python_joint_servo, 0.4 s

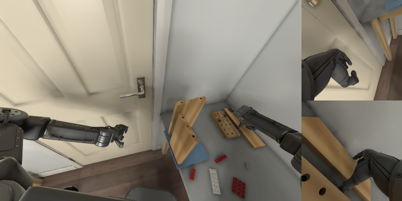R joints 60 51 -87 59 39 -70 95, 541 -531 778, -12 -12 -98, 33 -94 8, 60, tips 13 -10 103, 13 89 104, 5 36 62, -8 34 56, -18 33 50. L joints 72 59 -123 120 5 -47 93, 410 207 764, 1 0 -100, -97 24 -1, 10, tips 14 -24 90, 14 -56 92, 6 -36 63, -8 -33 56, -18 -33 50. Torso joints 730. Base. Camera 133 9 1400, 68 8 -73, 12 -99 0
right.servo_j([1.049, 0.893, -1.523, 1.023, 0.675, -1.219, 1.664])
right.gripper.move(0.060)
right.move_thumb(0.013, -0.010, 0.103)
right.move_index(0.013, 0.089, 0.104)
right.move_middle(0.005, 0.036, 0.062)
right.move_ring(-0.008, 0.034, 0.056)
right.move_little(-0.018, 0.033, 0.050)
left.servo_j([1.257, 1.027, -2.148, 2.088, 0.081, -0.819, 1.619])
left.gripper.move(0.010)
left.move_thumb(0.014, -0.024, 0.090)
left.move_index(0.014, -0.056, 0.092)
left.move_middle(0.006, -0.036, 0.063)
left.move_ring(-0.008, -0.033, 0.056)
left.move_little(-0.018, -0.033, 0.050)
torso.move(0.730)
base.move(0.000, 0.000, 0.000)

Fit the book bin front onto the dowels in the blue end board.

right.servo_j([1.111, 0.867, -1.485, 0.981, 0.727, -1.280, 1.581])
right.move_middle(0.005, 0.037, 0.061)
right.move_little(-0.018, 0.033, 0.049)
left.servo_j([1.257, 1.027, -2.148, 2.087, 0.081, -0.818, 1.619])
left.gripper.move(0.009)
left.move_little(-0.017, -0.033, 0.050)
